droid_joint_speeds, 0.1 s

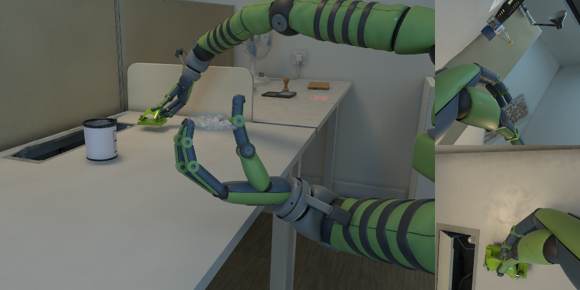R joints 56 59 -36 39 55 55 69, 499 -973 66, 87 9 -48, -41 -42 -81, 2, tips 16 36 146, 23 54 143, 7 51 145. L joints 11 99 46 97 -48 -92 103, 629 -145 218, 34 -22 91, -92 12 37, 59, tips 15 -5 147, 23 -79 144, 6 -79 145. Torso joints 418. Camera 842 362 340, -37 -88 -28, -92 39 0

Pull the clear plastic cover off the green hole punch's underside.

[0.04, 0.05, 0.03, -0.02, 0.01, -0.03, -0.03, 1.00, 0.000, 0.000, 0.000, 0.000, 0.000, 0.000, 0.000, 0.000, 0.000, 0.00, 0.00, 0.00, 0.00, 0.00, 0.00, 0.00, 0.62, 0.000, 0.000, 0.000, 0.000, 0.000, 0.000, 0.000, 0.000, 0.000, 0.000]
